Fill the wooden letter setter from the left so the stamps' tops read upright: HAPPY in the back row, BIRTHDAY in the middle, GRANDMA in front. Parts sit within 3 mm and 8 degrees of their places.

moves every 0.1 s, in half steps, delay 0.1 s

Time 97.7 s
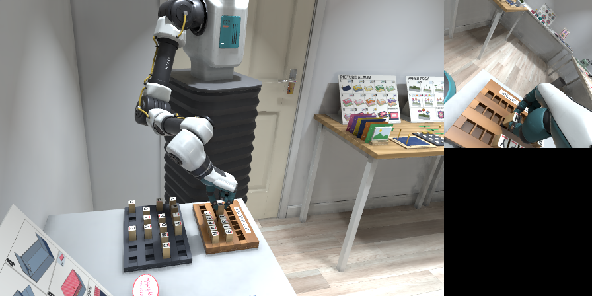C524 R508628440504600501597496525003t516534624i516559625m507545563r490543556l479542551e449582502

R504508501
R502508502
R502508502
R502508502
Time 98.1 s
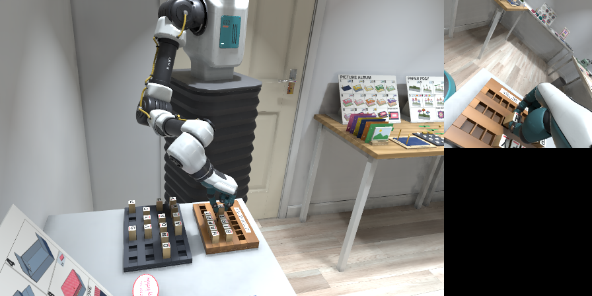C524 R508630440504600501597496525003t516534624i516559625m507545563r490543556l479542551e450582502

R502508502
R500508502
R500508502
R500508502
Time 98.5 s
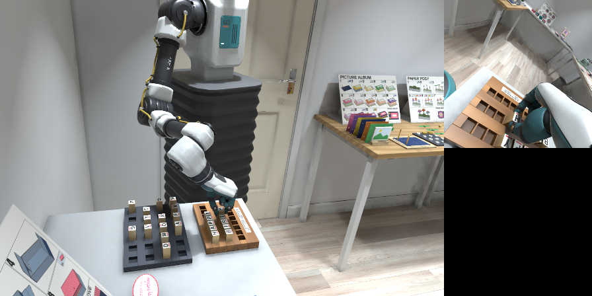C524 R509633440504600501597496525003t516534624i516559625m507545563r490543556l479542551e451583502

R500508502
R500506502t500508498i501493498
Rt500503499i500498499
R502496502t500499500i500501500
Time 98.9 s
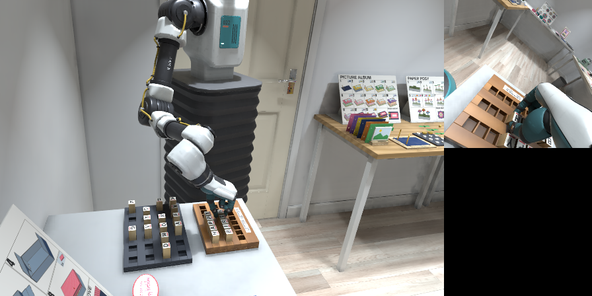C524 R508635440504600501597496525003t516534624i516559625m507545563r490543556l479542551e452583503

R502492502t501497500i500503500
R504486501t501495500i500505500
R502488502t500492500i500508500m500498503r500498504l500500503
Rt499494500i499505500m500499504l500499503
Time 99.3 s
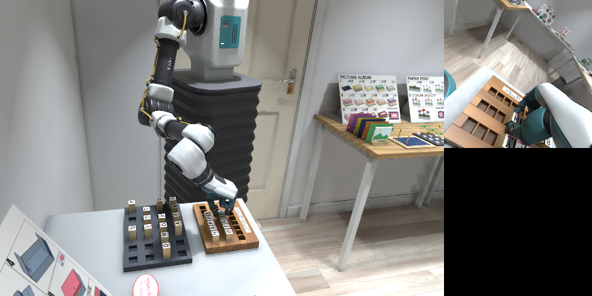C524 R509633440504600501597496525010t516530624i516564625m507545563r490543556l479542551e452583503

Rm499499508r500498506l501498506
Rm499499507l500498504
Rm500500506r500500504l500500503
R500492502m500500502r500500502l500500502
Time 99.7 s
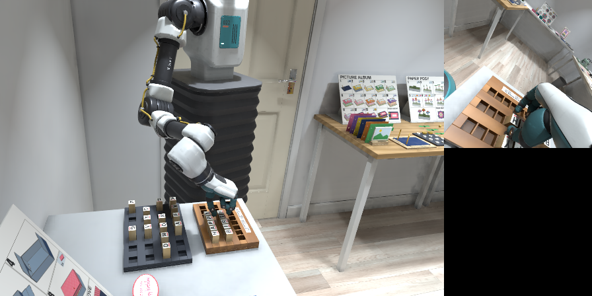C524 R509633440504600501597496525015t515525624i515568625m506543571r490540563l479539557e452583503

R500480502m500500502r500500502
R496466503t500501500m500500502r500500502l501499502
R478462502t500506499i500495499m500500501r500500501l501500500
R455466501t500501500i500499500m500501501r500500501l500500501
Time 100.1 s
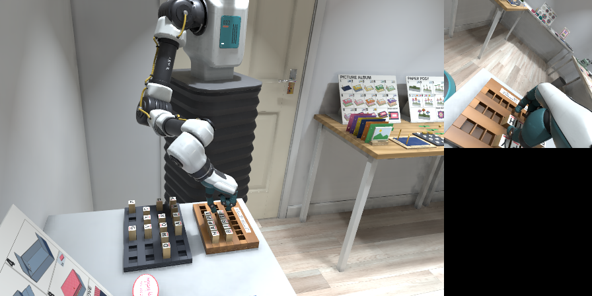C524 R508629440504600500597496525015t515526624i515568625m506543574r490541565l479539559e450582502

R424474499t500504499i500496499m500501500l500500499
R402480499t500499500i500501500l500500501
R388488500502500500500t500504499i500497499m500500499l500500499
R382494501t500507499i501493499m500500497r500500497l500500498
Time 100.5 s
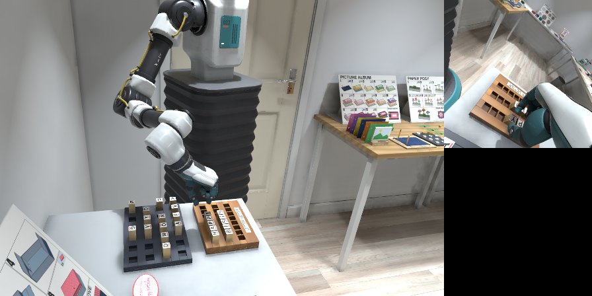C524 R492624440504600500597496525011t515529624i515565625m506544574r490540566l479539559e433576500

R384496499t500510498i501491498l501500497
R385498499i501493498m500500497r500500497
R396504499t500493502i499506502m500500502r500500502l500500502
R410510500r500500502l500500502
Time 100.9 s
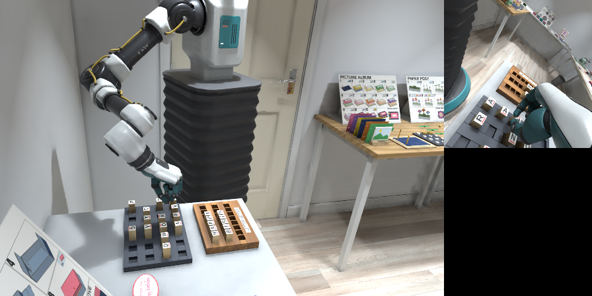C524 R468624439504600501597496525000t516538622i517557623m507544570r490540563l479539557e410559498

R435516501r500500502
R457518500m500500502r500500501l500500501
R482514502
hold
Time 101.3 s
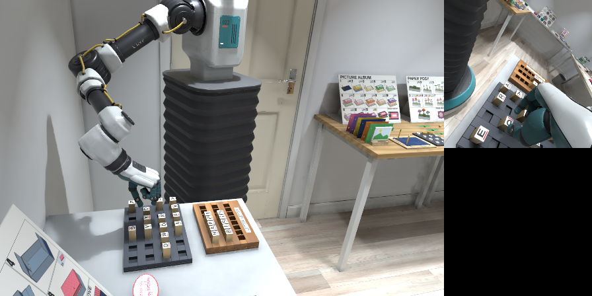C524 R456628439504600501597496525011t515529625i515565626m507544574r490540565l479539559e404550497

hold
R502496502
hold
R502500502
R502510502
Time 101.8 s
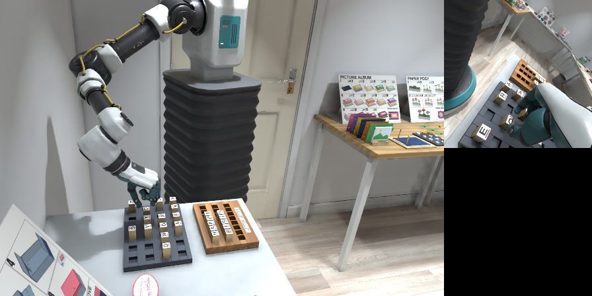C524 R455628439504600501597496525011t515528625i515565626m507544574r490540566l479539559e404550498

R502522502
R502526502
R502522502t499507500i500495500
R502514500
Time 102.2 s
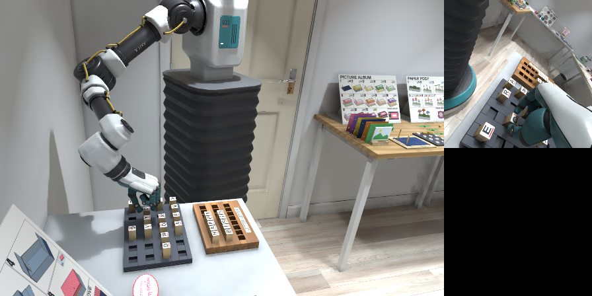C524 R455633439504600501597495525011t515529625i515565626m507544574r490540566l479539559e406555499

R500506502t500507500i501494500
Rt501503499i501496499
R502498502t501507497i501492497m500500498r500500499l500500499
Rt501512496i501488496m500500497r500500497l501500497
